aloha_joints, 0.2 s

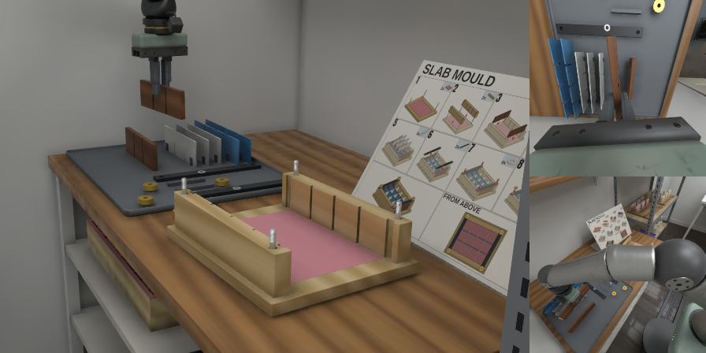R joints -24 46 4 70 -3 63 110, 615 281 169, 0 1 -100, -99 -13 0, 11. Torso joints 584. Base. Camera 125 -1073 400, 47 84 -29, 88 -48 2
[-0.416, 0.808, 0.062, 1.226, -0.045, 1.107, 1.922, 0.10, 0.584, 0.000, 0.000, 0.000]

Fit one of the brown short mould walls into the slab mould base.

[-0.325, 0.733, 0.094, 1.329, -0.069, 1.084, 1.699, 0.00, 0.583, 0.000, 0.000, 0.000]
